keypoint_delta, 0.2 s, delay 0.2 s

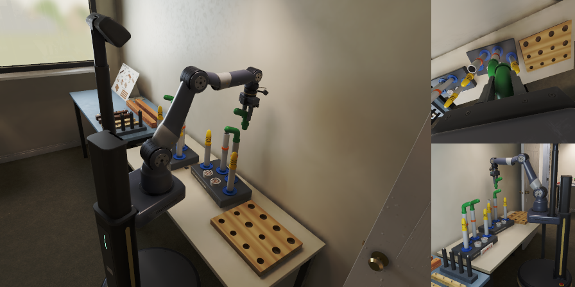R 209 587 1340, -2 100 -2, 53 0 -85, 33. Base. Camera 1085, 4 49 87, 100 -8 0

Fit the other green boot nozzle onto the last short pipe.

R449480574505501489492501509 B500500500
